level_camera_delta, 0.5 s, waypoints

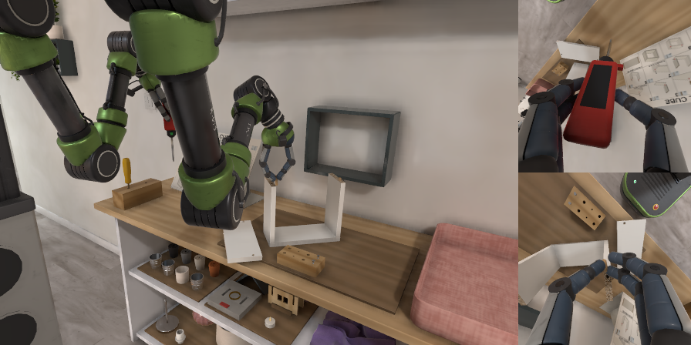R 54 282 864, 1 100 0, -98 1 -20, 1, tips 0 -8 144, 12 13 145, -12 8 147. L -286 138 1050, 47 88 3, -20 7 98, 35, tips 0 19 141, 12 -33 148, -12 -32 148. Base. Camera 1314, 0 30 95, 100 -1 0

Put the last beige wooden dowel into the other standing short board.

R485501552500500500499t500507497i500500500m500489495 L500499500499501500486t500467480i500535489m500533490 B500500500
